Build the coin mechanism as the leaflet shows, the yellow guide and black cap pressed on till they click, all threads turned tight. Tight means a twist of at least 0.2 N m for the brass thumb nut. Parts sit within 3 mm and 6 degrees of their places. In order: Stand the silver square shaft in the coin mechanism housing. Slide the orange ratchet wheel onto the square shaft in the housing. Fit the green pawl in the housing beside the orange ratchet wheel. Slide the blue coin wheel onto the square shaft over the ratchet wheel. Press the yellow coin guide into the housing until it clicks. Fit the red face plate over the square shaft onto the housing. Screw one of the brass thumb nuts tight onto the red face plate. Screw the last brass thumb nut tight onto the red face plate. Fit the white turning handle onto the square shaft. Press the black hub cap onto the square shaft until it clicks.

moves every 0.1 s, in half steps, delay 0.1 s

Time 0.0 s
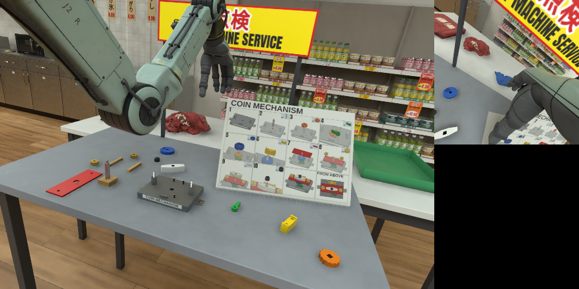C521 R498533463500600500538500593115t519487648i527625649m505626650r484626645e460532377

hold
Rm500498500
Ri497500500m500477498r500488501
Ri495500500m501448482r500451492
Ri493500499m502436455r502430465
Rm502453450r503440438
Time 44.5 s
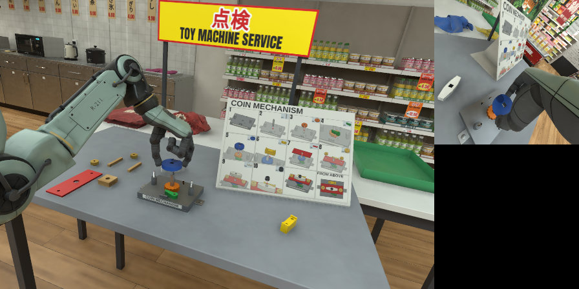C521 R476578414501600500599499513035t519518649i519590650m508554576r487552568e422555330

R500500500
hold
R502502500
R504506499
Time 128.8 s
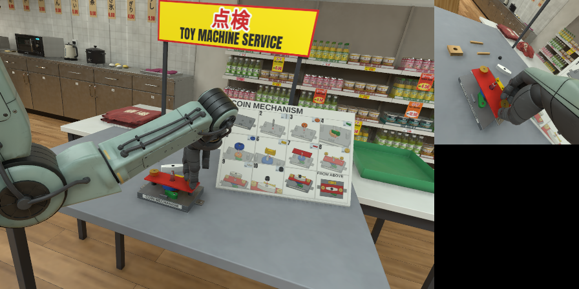C521 R491587409499600501480499598020t520535649i531574650m509574650r487548580e435553332

Rt502526492i498485496m499490495r500500496
hold
Rr500500496
hold
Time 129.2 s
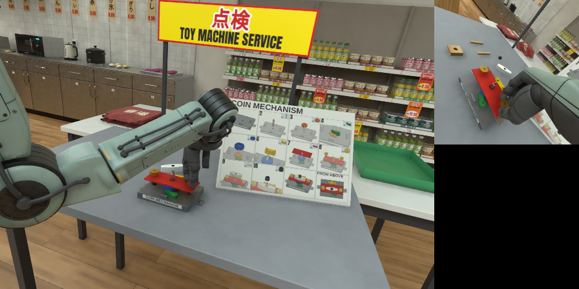C521 R491587409499600501480499598015t520538648i532572650m508573649r487548576e435553332

Rr500500497
Rr500501497
R500500502500516500500
R500500502500544500500i497487495r500501497
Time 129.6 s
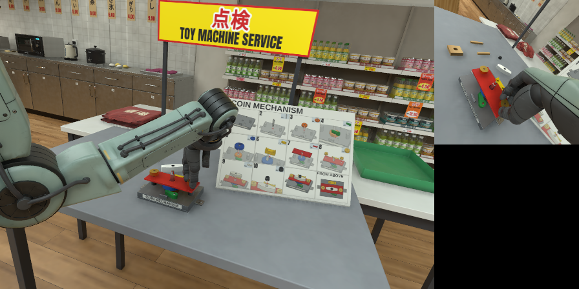C521 R491587409499600500482499598015t519538649i532571650m508573649r487549572e435553332

R500500500500564498500t504528490i497485495m500489496r500501497
R500500502500570498500t506531488i496484494m500488495
R502500502500570500500t508534486i496483493m499485493r500501498
R502500500500566500500t510534486r500502499
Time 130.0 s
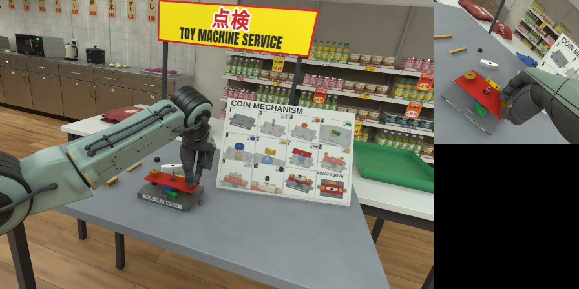C521 R491587409499600500528500596015t515538648i532570650m508573649r487550568e426555326

R504500499500564498500
R504500499500564498500t513533487
R504500499500562500500
R504500499498562500500t515533486m500483492
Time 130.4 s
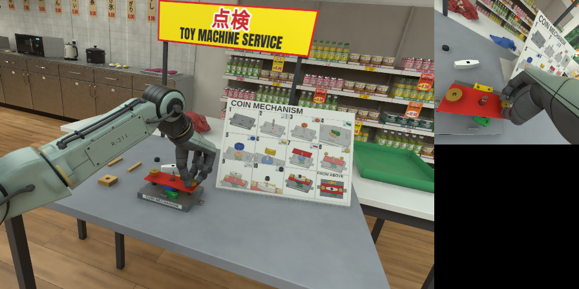C521 R490587409499600501569500573014t512539648i532569649m507574650r487552568e420555321

R506500499498562500500
R506498497498546498500t518533487
Rt521534486
hold
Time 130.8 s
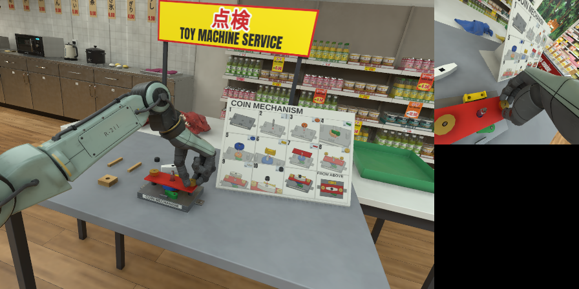C521 R491587409500600501590500544013t511539647i532570649m509572649r487552568e420555322

Rt520534486i495482493m498487494
R498498502500502502500t518531488i495483494m498488495
Rt509514497i498492498m500495498
Rt500499500i500499500m501501500
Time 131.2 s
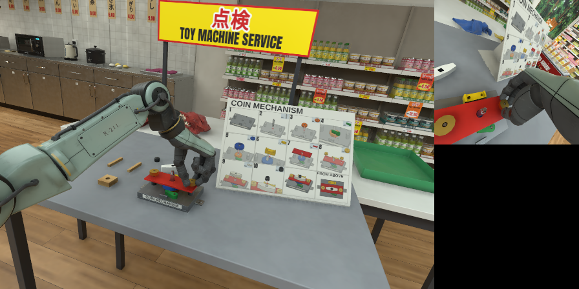C521 R491587408500600501590500543013t512539647i532571650m507571649r487552568e420555322

R500500502i500500499
Rm501501500
Rt501500500i500501500m501501500
Rt501499500i500502500m501502500
Rt503495500i500507500m500507500r500499502
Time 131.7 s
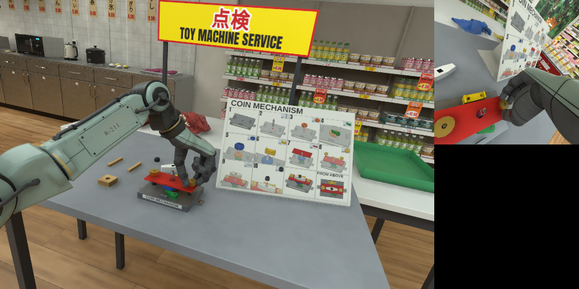C521 R491587409499600501590500543018t511536648i533572650m509573649r487552568e420555323

Rt506495500i499508499m500509500r500498506
Rt507497501i499506500m499508501r500497508
Rt505500501i499502501m499502501r500498508
Ri499500501m500498501r500499506
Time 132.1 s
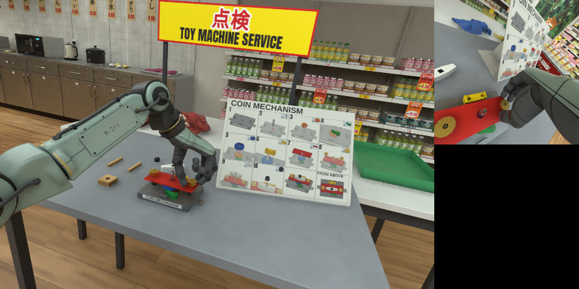C521 R491587409499600501590500543031t516531648i532580649m509581649r487550573e420555323

Ri499499500
Rt501501500r500500502
hold
Rt501500500m500501500
R500500500500492500500t500497500i500503500m500504500
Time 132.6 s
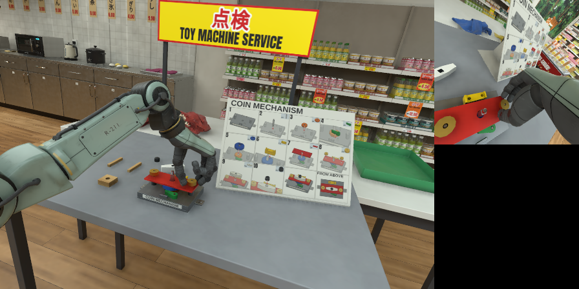C521 R491587409499600501590501543028t519532649i531580650m509580650r487549579e420555323

R500498500500480500500
R500498500500472500500i500503500
R500498498500466500500
R500496498500462500500
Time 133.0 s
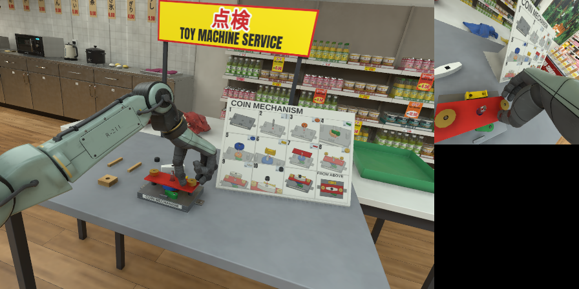C521 R491587409499600500584501554034t519530649i531582650m509583650r487549579e420555322

R500496500500462500500
R500498500500464500500
R500498500500464500500
R500498500500462500500
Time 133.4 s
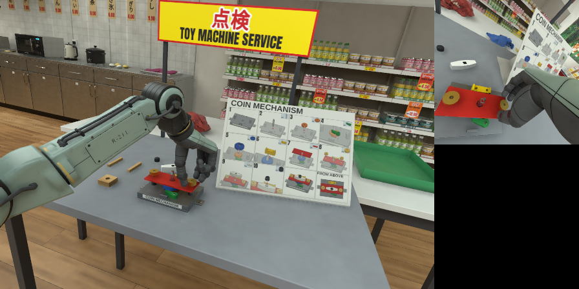C521 R491586409499600500565501576035t519530649i531583650m509584650r487549579e420555322

R502496500502462500500
R502496500502462500500
R500496500500462500500
R500498500498464500500
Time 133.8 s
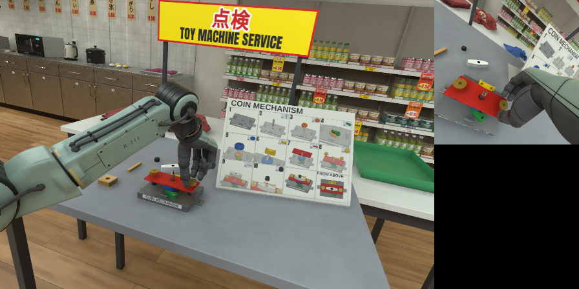C521 R491586409500600500541500591035t519529649i531583650m509584650r487549579e423555324

R500498500500464500500
R500496500500462500500
R500498500500462502500
R502496500500464502500
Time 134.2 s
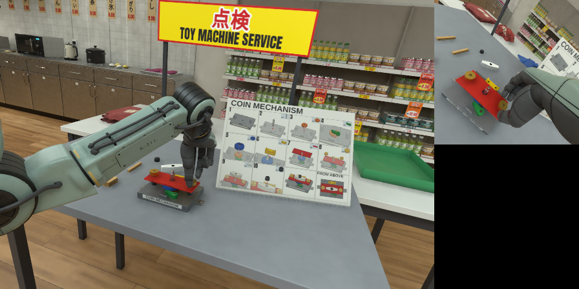C521 R491585409500600500513500599035t519529649i531583650m509584650r487549579e428555327

R500498500500464500500
R500498500500468500500
R500498500500476500500
R500498500498486500500
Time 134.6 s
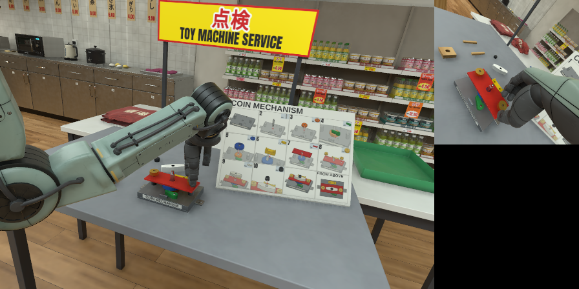C521 R491585409500600500486500599035t519529649i531583650m509584650r487549579e434553331

hold
hold
hold
R498502500502500502500
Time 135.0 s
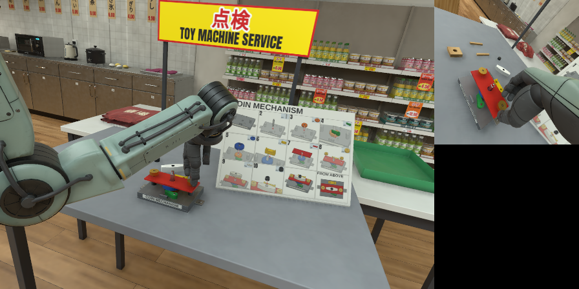C521 R491584409500600500480500598035t519529649i531583650m509584650r487549579e436553332

hold
R500508500
R500514500
R500514500
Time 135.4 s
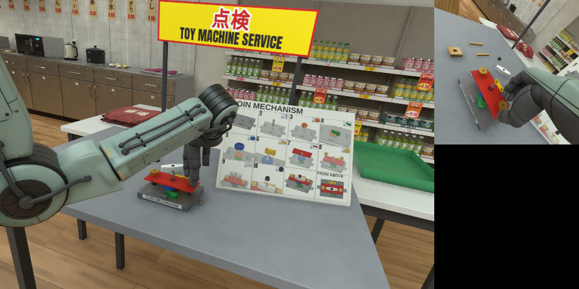C521 R491586409499600501480499598035t519529649i531583650m509584650r487549579e436553332

R500510500
hold
hold
hold
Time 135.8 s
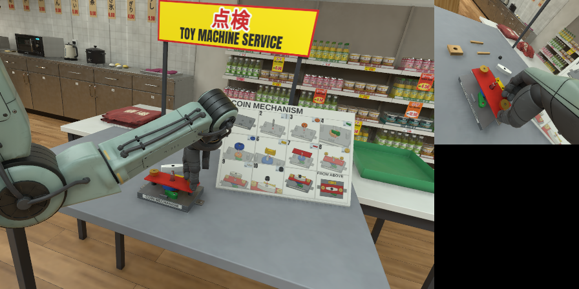C521 R491588409499600501480499598035t519529649i531583650m509584650r487549579e435553332

Rt500505500i500497500m500496500
Rt500506500i500495500m500494500
Rt500506500i500495500
Rt500505500i500495500m500494500
Rt500499500i500495500m500494500
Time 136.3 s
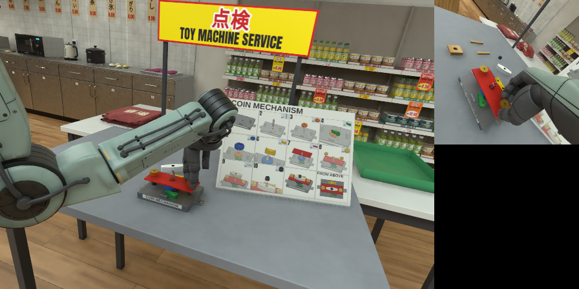C521 R491588409499600501480499598024t519535649i531578650m509578650r487549579e435553332

Rt500499500i500495500m500494500
Ri500495500m500497500
Rt501508498i499497499m499496498
Rt502521494i498492497m499491495r500500497
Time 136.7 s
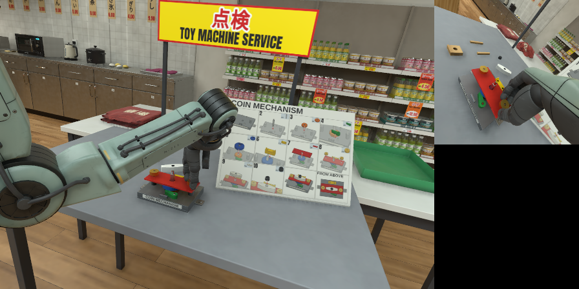C521 R491588409499600501480499598021t519534649i531574650m509573651r487549579e435553332

R500500498t504532489i498487495m499486493
Rt503525492i499489496m499489495r500500496
Rt503526492i498487496m499488495r500500497
Rt504529490i497486495m499486494r500500497
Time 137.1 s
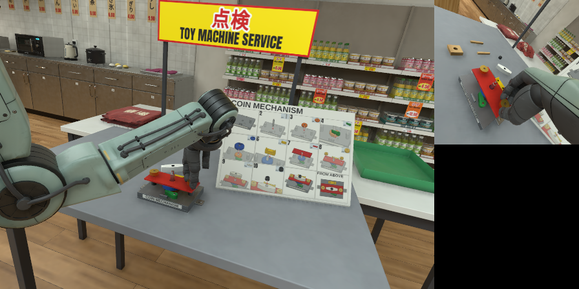C521 R491588409499600501480499598016t519537648i531573650m508572649r487549576e435553331

Rt504532488i497485494m499485493r500500497
Rt505533486i497483493m499484492r500501497
R500500500500518500500r500501497
R500500500500546500500r500501497
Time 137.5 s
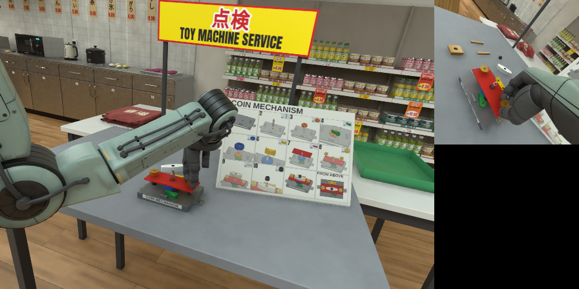C521 R491588409499600500481499598016t518538648i530573649m507572649r487549572e435553331

R500498500500564500500
R500498500500570500500t508533487i498484494r500501497
R502498500500568498500
R500498500500566498500t513533488i497486495m500483492r500501498
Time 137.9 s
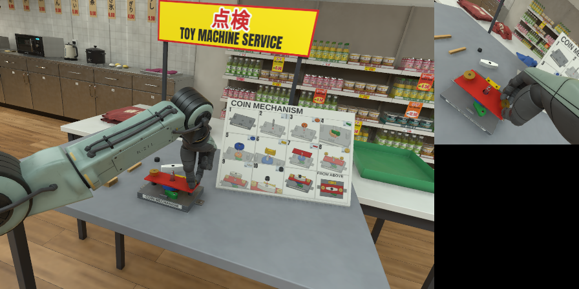C521 R491588408499600501528500596014t512539647i532571649m507572649r487550568e426555326

R500498502500564500500
R500498502500562500500t515532487i496485494m500485493
R500498500498562500500
R502498500498564500500t516532487m500483492
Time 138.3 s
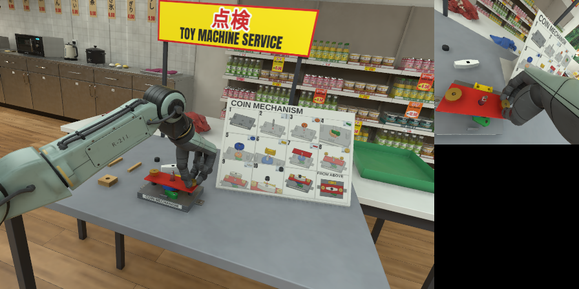C521 R490588409499600501568500573013t511539647i532570649m507573650r487551567e420555321

R504500497500562500500
R504498497500544498500t520532488i496487495m499480491
R498498500498520500500
Rt519532487i496483493m499488494
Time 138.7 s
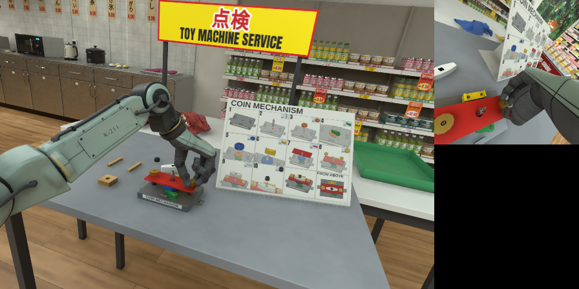C521 R491588408500600501590500543010t511541647i532572649m507568648r487551567e420555322

hold
R500500500500500500500
Rt521532487i495482493m500489495
hold
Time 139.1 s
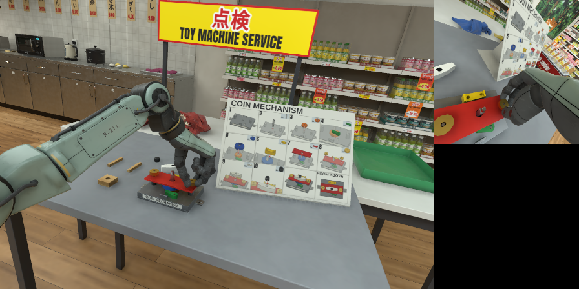C521 R491588408500600501590499543010t512541647i532572649m507567648r487551567e420555322

Rt521532487i495480492m500491496
R498500502
R500500500500500500500
hold
Rt522533486
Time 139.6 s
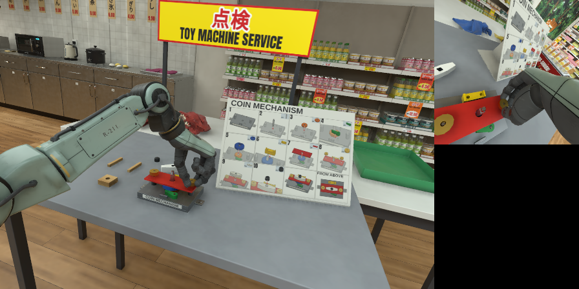C521 R491588408500600501590499544011t513540647i531573650m507567648r487551567e420555322

hold
Rt514520494i497487496m500495498
Rt502504499i499498499m500499499
Rt500499500i500501500m500501500
hold
Rt501499500m500501500
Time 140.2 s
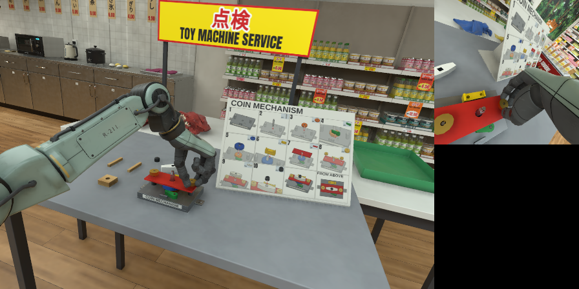C521 R492588408500600501590499544013t512539647i531575650m507568648r487551567e420555322

Ri500501500m500501500
Rt502497500i500504500m500505500
Rt505494501i499507500m500511501r500498505
Rt507494501m501511501r500499506
Rt506496501i500502500m501507501r500500508
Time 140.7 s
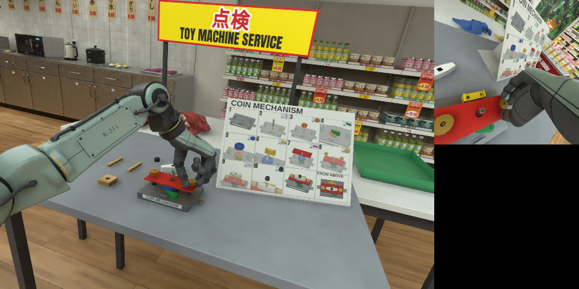C521 R491588408500600501590499544022t513535648i531579650m507573648r487551568e420555322

Rt503500501i500498500m501502501r500499507
Rr500499506
Rr500499504
hold
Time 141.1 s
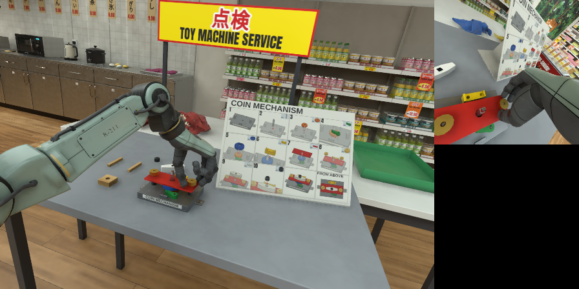C521 R491588408500600501590499543029t519532649i531580650m508580650r487549578e420555322

hold
R498486502500500502500t500498500i500502500m500502500
R495468509500494502500t500494500i500506500m500506500
R490452524500472500500t501491500i500509500m500509500
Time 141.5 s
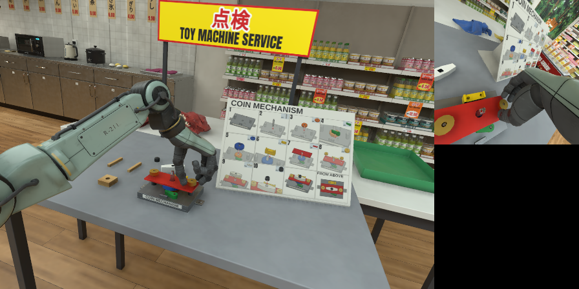C521 R491586408499600501590500544030t519531649i531580650m508581650r487549580e420555322

R482446539498450500500t501490500i500510500m500510500
R475460559500440500500
R469484572500438502500
R466502578500438502500
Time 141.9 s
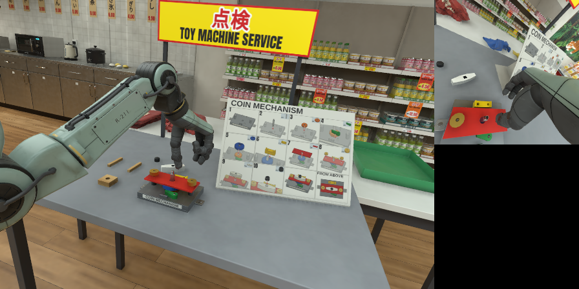C521 R487577418500600500568500574051t520521649i531591650m508592650r487549580e424555328

R466512578500438500500
R465520576502438500500
R465526576502438502500
R467532574502438502500
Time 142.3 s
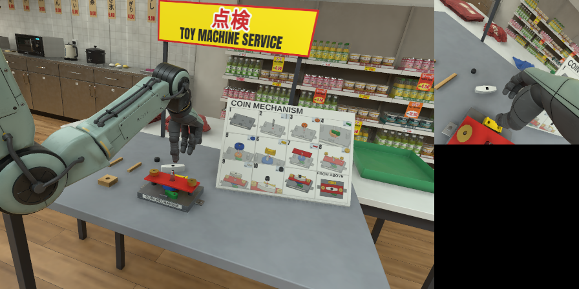C521 R479580435500600499527501596052t520521649i531592650m508592650r487549580e430553337

R469536572502438502500
R472542565502442502500
R474542555502448502500
R483534535502462502500
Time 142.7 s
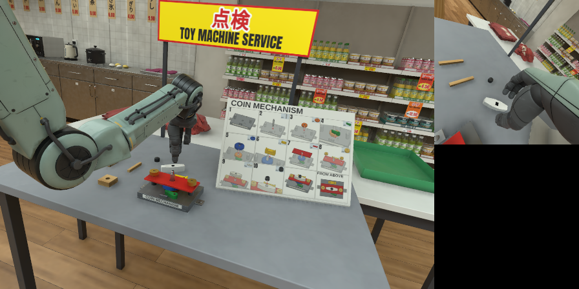C521 R472588450500600499482501598052t520521649i531592650m508592650r487549580e437549349

R493524517502478502500
R497512505
R498504498500498500500
hold
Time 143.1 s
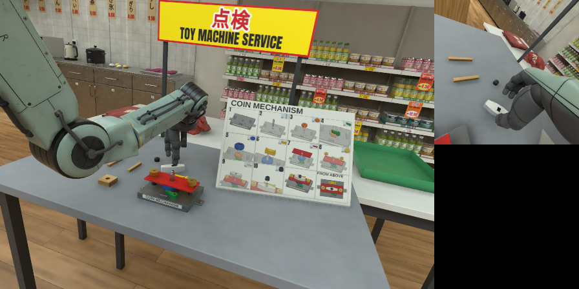C521 R471592454499600500468500595052t520521649i531592650m508592650r487549580e441546355

hold
R502510498t500505500i500498500m500498500
R503522495t500508500i500495500m500495500
R503530493500498498500i500495500
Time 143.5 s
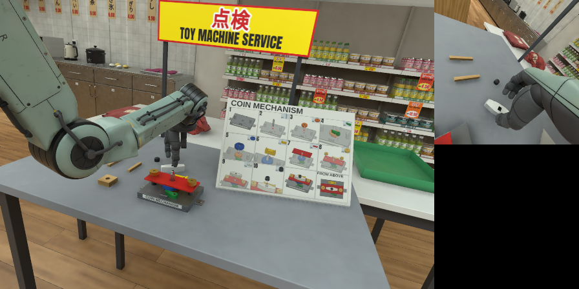C521 R471593453499600500468500595049t520523649i531591650m508591650r487549580e440547354

R501530496t500506500i500495500m500495500
R500526500t500505500i500495500m500495500
R500520500t500504500i500495500m500495500
R500510500t500505500i500495500m500495500
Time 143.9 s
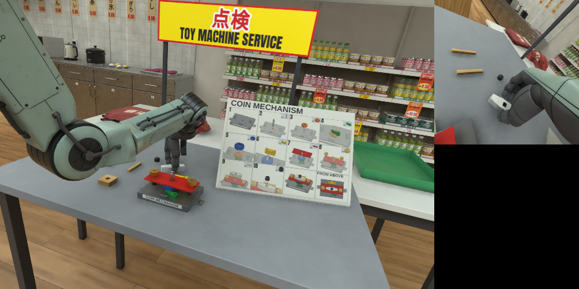C521 R471599453500600500467500594034t520531649i531584650m508584650r487549580e440547354

Rt500505500i500494500m500495500
Rt499505500i500494500m500495500
Rt499505500i500494500m500495500
Rt500506500i500494500m500495500
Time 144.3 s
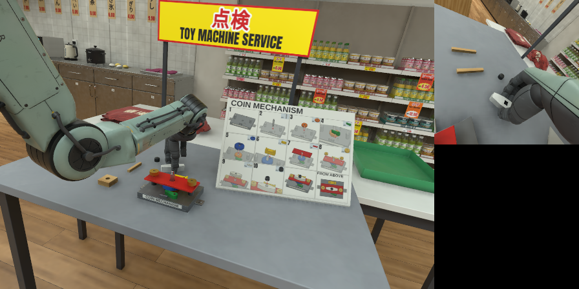C521 R471600453500600500467500594023t520536649i531577650m508578650r487549580e440547354

Rt500501500i500499500m500498500
Rt501507498i499497499m500498499r500500499
Rt501512496i499495498m500496498r500500496
Rt501515495i499493497m500495497
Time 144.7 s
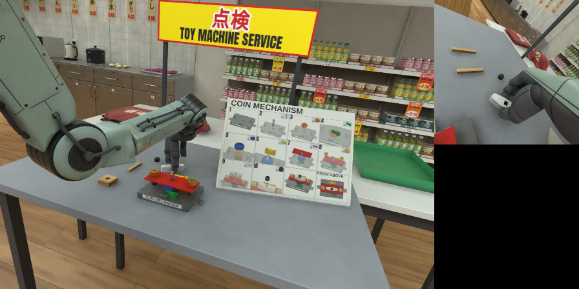C521 R471600453500600500467500594021t519537649i531576650m508577650r487549579e440547354

Ri499493498r500500496
Rm500494498r500500497
Rr500500497
R500498500t502512497r500500497
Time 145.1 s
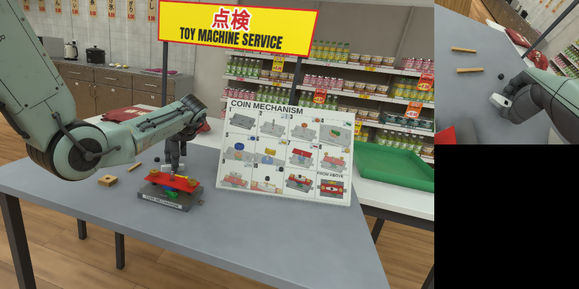C521 R471600453500600500467500594019t519538648i531576650m508577650r487549574e440547354

R499488496502504500500r500501497
R500476490502510500500
R503458467500520500500r500501497
R508444446500532500500
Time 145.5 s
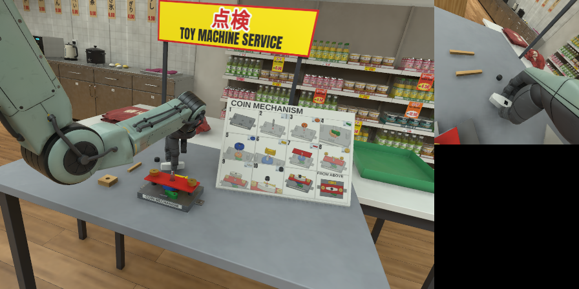C521 R471597451500600500472500596019t519538649i531576650m508577650r487550571e439548352

R511438429500540500500
R511436417498544500500r500501498
R512440407498546502500
R513446401498546500500
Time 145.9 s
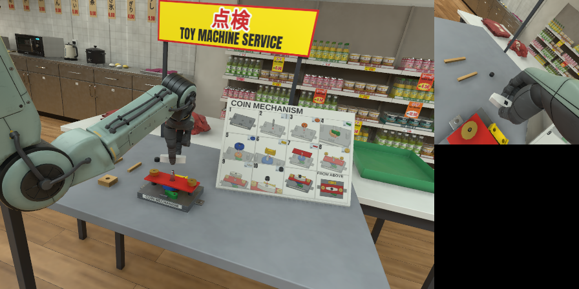C521 R474583435500600501502499600019t520538649i531576650m508577650r487551568e432552339

R513460405498544500500
R511482417498538500500
R509502442498528500500
R506514471498516500500
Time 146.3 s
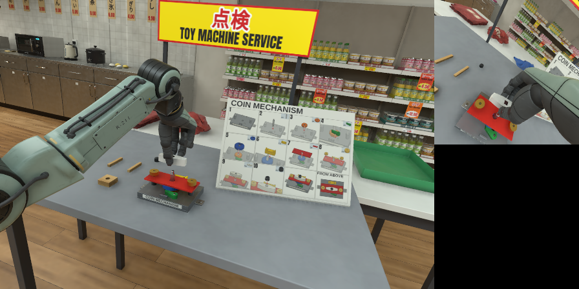C521 R476576416500600501532499595019t520538649i531575650m508577650r487551567e423555325

R502516490498508500500
hold
hold
R500500500
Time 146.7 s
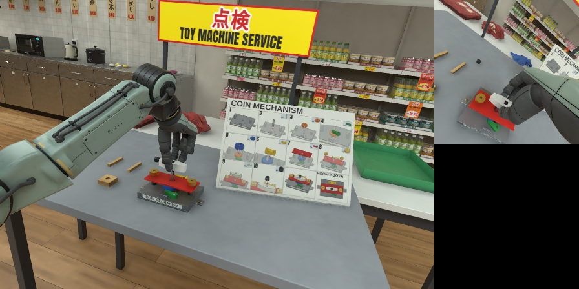C521 R477578413500600501538500593019t520538649i531575650m508577650r487551567e420555322

hold
R500502500
R502506502
R504510499
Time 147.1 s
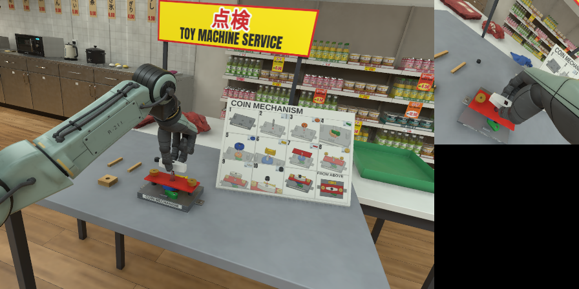C521 R477579413500600501537500593019t520538649i531575650m508577650r487551567e420555322

R502510500
R500510500
R500510500
R500510500
